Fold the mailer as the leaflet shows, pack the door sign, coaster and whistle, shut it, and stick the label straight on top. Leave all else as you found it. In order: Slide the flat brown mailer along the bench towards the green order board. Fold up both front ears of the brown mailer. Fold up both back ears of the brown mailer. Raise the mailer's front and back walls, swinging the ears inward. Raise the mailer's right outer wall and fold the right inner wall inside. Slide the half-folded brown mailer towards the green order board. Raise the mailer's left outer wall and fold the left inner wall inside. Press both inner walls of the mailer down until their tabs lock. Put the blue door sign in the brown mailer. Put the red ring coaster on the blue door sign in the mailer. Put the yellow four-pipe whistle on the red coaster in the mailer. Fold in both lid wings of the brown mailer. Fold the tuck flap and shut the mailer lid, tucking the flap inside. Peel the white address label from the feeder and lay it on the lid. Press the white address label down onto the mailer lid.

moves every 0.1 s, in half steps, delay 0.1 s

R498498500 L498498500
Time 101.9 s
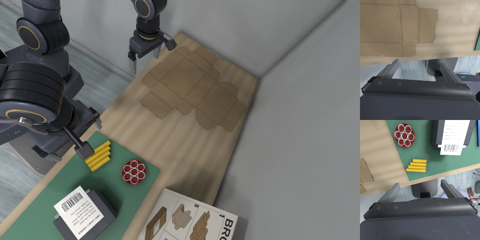C562 R462624285500600500437500422110e384553279 L498631366500600500437500422110e431548400

E491500
E469501
E438501
E405502
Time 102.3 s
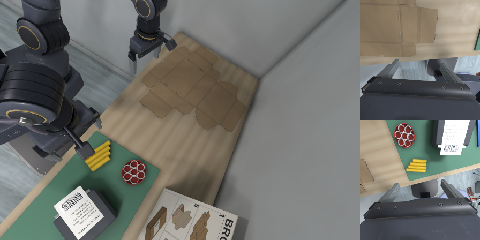C562 R462624285500600500437500422110e384553279 L498631366500600500437500422110e431548400

E378502
E360502
E354502
E362502
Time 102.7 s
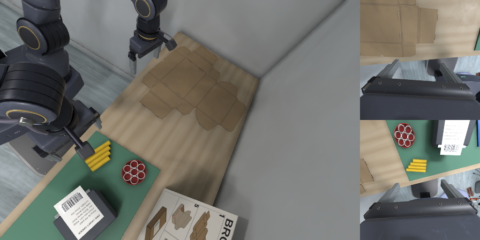C562 R462624285500600500437500422110e384553279 L498631366500600500437500422110e431548400

E382502
E412502
E447501
hold
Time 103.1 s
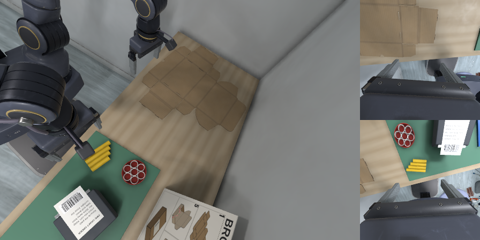C562 R462624285500600500437500422110e384553279 L498631366500600500437500422110e431548400

hold
hold
hold
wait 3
B499506501
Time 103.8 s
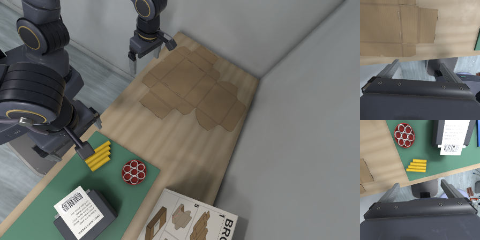C562 R462624285500600500437500422110e384553279 L498631366500600500437500422110e431548400

B497517503
L499500504 B495530505
B493541506
B491550507
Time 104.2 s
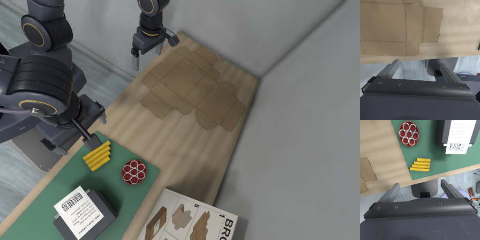C562 R465624292500600501438501422110e388553285 L501631373500600500438500422110e434548407

B490555509
B489559510
B489563510
B489561509
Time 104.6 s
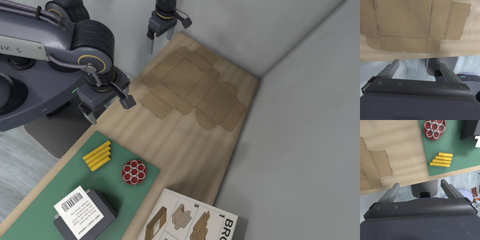C562 R478624316500600501440501420110e401553307 L512631398500600500440500420110e444548430

B490559509
B491553509
B492546508
B494535506
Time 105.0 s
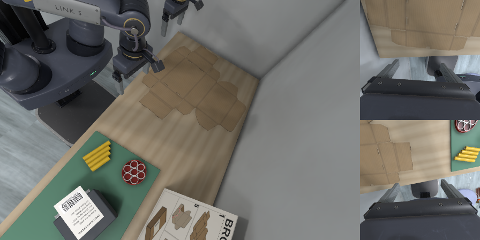C562 R492624342500600500442500419110e415553331 L523631425500600500442500418110e455548455

B496524504
R496500496 B498513502
hold
hold
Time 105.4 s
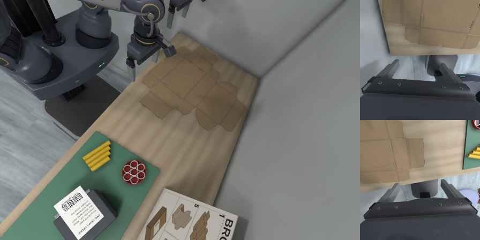C562 R498624354500600500443500418110e421553342 L528631438500600500443500418110e459548466

hold
hold
hold
R497498500
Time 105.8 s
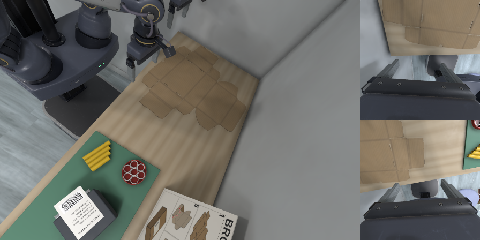C562 R498624354500600500443500418110e421553342 L528631437500600500443500418110e459548466

hold
hold
R524496512501500499485 L535488483499500501485
R552492524504502496469 L571478468494502503469
R565494527507502496500 L588478461493502504500
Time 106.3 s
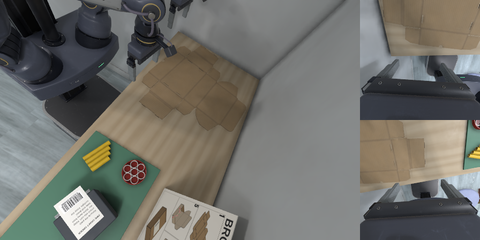C562 R499624355501600501443501418110e423554342 L530630436500600500443499418110e462548465

R560492526507502496460 L584478463494502503462
R560490526504502496473 L582476462494502503500
R562490527504502496472 L585476462494502503475
R560492526507502496500 L584476463494502503500
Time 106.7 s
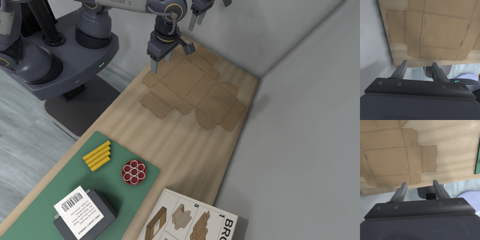C562 R514622361503600505442506419063e434560346 L550625428496600495442494419064e480553458

R556492525 L578478463496502502500
R533494514503500497500 L546486477
L512494492499500499500
R496496499
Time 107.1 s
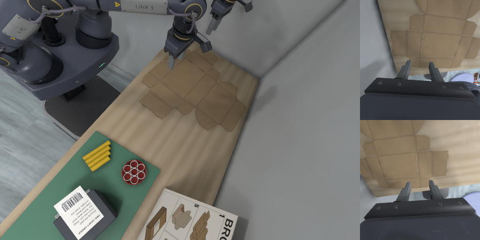C562 R526621366505600508441510420048e444568351 L566622421493599492441490420048e494562450

hold
L499498501
hold
R496498499
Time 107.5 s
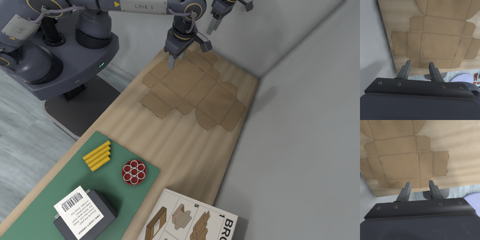C562 R526621366506599508441510420048e444568350 L566621421494599492441490420048e494562450

hold
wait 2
R496500499 L496500499
R496510499e501514499 L496510499e503514500
R497522500e503528500 L497522500e503528500
